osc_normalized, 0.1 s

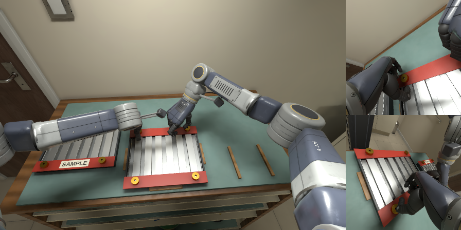R 526 -67 925, 0 0 -100, -57 82 0, 19, tips 17 23 106, 17 70 107, 6 43 74, -10 40 65, -22 39 59. L 555 101 907, -1 1 -100, -98 -18 0, 29, tips 15 -13 116, 17 -71 107, 6 -43 74, -10 -40 66, -21 -39 60. Base. Camera 115 -6 1455, 69 -5 -72, -8 -100 0

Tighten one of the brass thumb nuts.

[0.047, -0.054, -0.008, 0.000, 0.000, 0.000, 0.54, 0.000, 0.000, 0.000, 0.000, 0.000, 0.000, 0.000, 0.000, 0.000, 0.000, 0.000, 0.000, 0.000, 0.000, 0.000, 0.001, 0.000, -0.018, 0.000, 0.000, 0.000, 0.77, -0.002, 0.033, -0.003, -0.007, -0.025, 0.009, 0.000, 0.002, 0.008, 0.000, 0.002, 0.007, -0.001, 0.002, 0.007, 0.000, 0.000, 0.000]
